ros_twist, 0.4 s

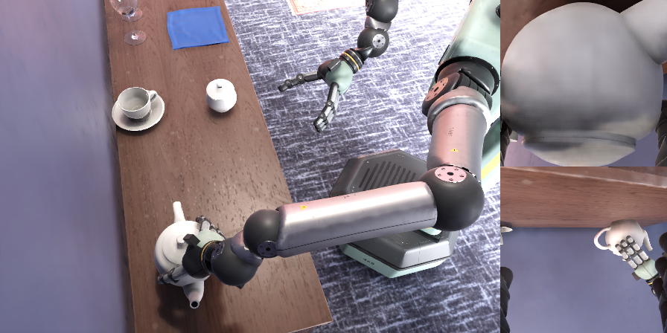R 391 326 926, 37 82 -43, -92 40 -2, 126, tips 0 -75 145, 23 73 147, 0 73 146, -23 73 146. L 429 784 888, 58 -5 -81, 10 100 1, 126, tips 0 75 145, 23 -77 145, 0 -76 146, -23 -69 147. Camera 177 951 1697, 26 -44 -86, -86 -51 1

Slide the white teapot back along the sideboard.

right_twist: {linear: {x: 0.000, y: 0.000, z: 0.000}, angular: {x: 0.00, y: 0.00, z: 0.00}}
right_gripper: {position: 0.126}
right_thumb: {thumb_x: 0.000, thumb_y: 0.000, thumb_z: 0.000}
right_index: {index_x: 0.000, index_y: 0.000, index_z: 0.000}
right_middle: {middle_x: 0.000, middle_y: 0.000, middle_z: 0.000}
right_ring: {ring_x: 0.000, ring_y: 0.000, ring_z: 0.000}
left_twist: {linear: {x: -0.024, y: 0.001, z: 0.038}, angular: {x: 0.00, y: 0.00, z: 0.00}}
left_gripper: {position: 0.126}
left_thumb: {thumb_x: 0.000, thumb_y: 0.034, thumb_z: -0.025}
left_index: {index_x: 0.000, index_y: -0.029, index_z: -0.023}
left_middle: {middle_x: 0.000, middle_y: -0.034, middle_z: -0.024}
left_ring: {ring_x: 0.000, ring_y: -0.046, ring_z: -0.027}
